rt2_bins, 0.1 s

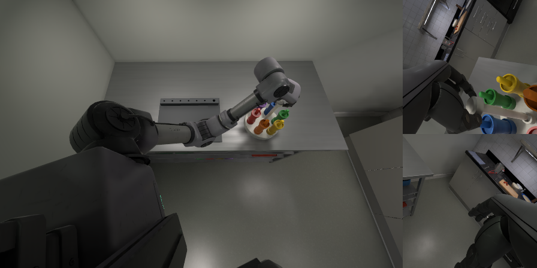R 486 -386 1225, 0 0 -100, 100 0 0, 96, tips 15 -12 123, 26 105 124, 5 106 125, -16 106 122, -40 102 103. L 641 254 1090, 33 19 -93, -71 70 -11, 16, tips 14 -23 124, 22 -64 126, 5 -45 64, -12 -42 56, -28 -40 51. Base. Head 69 69. Camera 180 52 1613, 13 34 -93, 93 -36 0

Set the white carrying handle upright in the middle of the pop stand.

0 128 128 128 128 128 128 0 128 128 128 128 128 128 128 128 128 128 128 128 128 128 128 128 128 126 129 128 128 253 128 128 128 128 128 128 128 128 128 128 128 128 128 128 128 128 128 128 128 128
